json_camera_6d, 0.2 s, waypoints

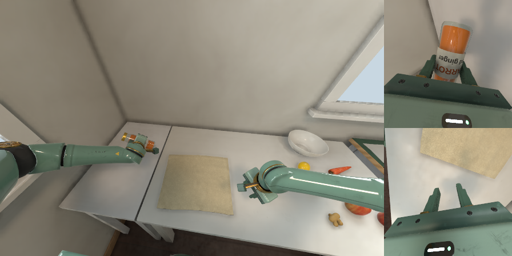R 241 263 546, -4 58 81, -42 -75 51, 40. L -283 75 700, -27 -13 96, -42 91 1, 53. Base. Head 8 42. Camera 659, 0 -74 -67
{"right": {"position": [0.241, 0.263, 0.546], "rotation": [-0.906, 0.321, -0.276, -0.421, -0.749, 0.512], "gripper": 0.040}, "left": {"position": [-0.283, 0.075, 0.700], "rotation": [0.869, 0.398, 0.295, -0.419, 0.908, 0.006], "gripper": 0.053}, "base": [0.000, 0.000, 0.000], "head": [0.138, 0.733]}

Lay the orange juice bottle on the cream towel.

{"right": {"position": [0.247, 0.254, 0.555], "rotation": [-0.869, 0.382, -0.315, -0.494, -0.711, 0.500], "gripper": 0.040}, "left": {"position": [-0.258, 0.082, 0.690], "rotation": [0.930, 0.286, 0.230, -0.294, 0.956, 0.003], "gripper": 0.043}, "base": [0.000, 0.000, 0.000], "head": [0.140, 0.732]}
